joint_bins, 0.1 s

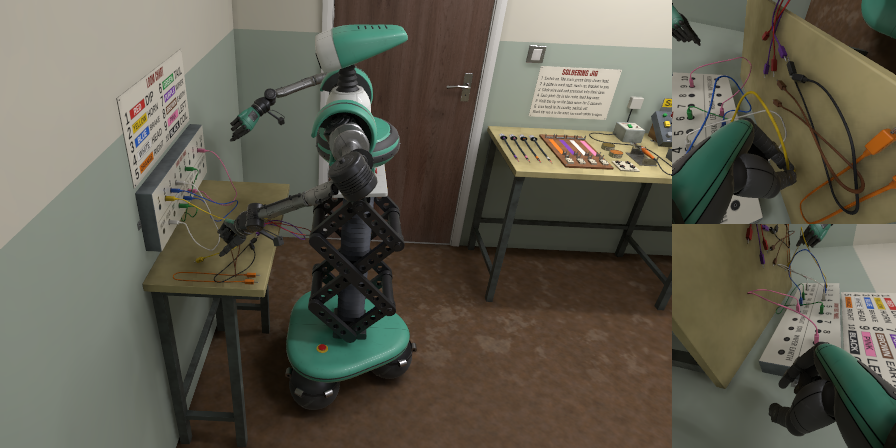R joints 72 93 -84 118 127 -24 -113, 479 -297 979, 75 0 -66, 0 100 1, 11, tips 15 29 124, 15 65 125, 6 44 74, -10 40 66, -22 39 60. L joints 63 101 -93 122 119 -17 -113, 387 353 870, 62 16 -77, -9 99 13, 0, tips 15 -40 125, 17 -51 126, 6 -45 63, -10 -43 56, -22 -42 51. Torso joints 289. Base. Camera 35 1625 1768, 1 -85 -52, -100 -3 4

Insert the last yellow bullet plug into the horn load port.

128 128 128 128 128 128 128 27 128 128 128 128 128 128 128 128 128 128 128 128 128 128 128 129 123 119 125 133 136 113 0 128 128 128 128 128 128 128 128 128 128 128 128 128 128 128 128 128 128 128
